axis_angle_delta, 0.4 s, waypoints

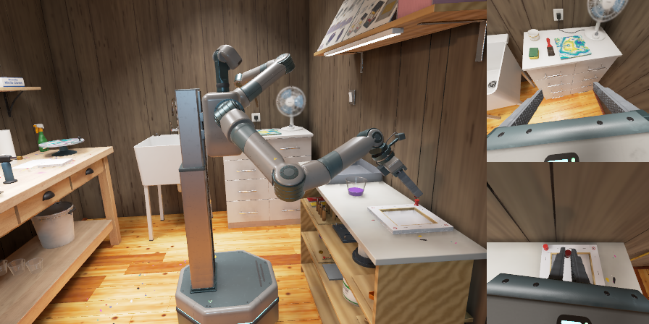R 715 -528 897, 64 -14 -76, -21 -98 0, 15. L 228 709 1143, 22 66 -72, 98 -17 14, 128. Base. Camera 44 -1502 1303, 6 97 -25, 100 -7 -5

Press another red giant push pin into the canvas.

right position: -0.7 -9.4 -2.0; rotation: 0.00 0.01 -1.00 7.0; gripper: 0.0
left position: 0.0 0.0 0.0
base: 0.0 0.0 0.0
